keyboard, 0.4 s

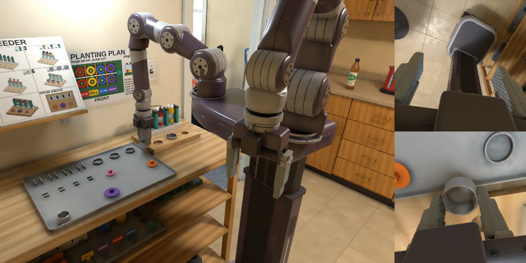R -227 577 1125, -1 100 -1, -67 0 74, 46. L 126 323 464, 1 100 0, -79 0 61, 94. Base. Camera 1538, 1 42 91, 100 -3 0

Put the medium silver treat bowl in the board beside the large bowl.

R> d42 r1 w69 x10 L> d1
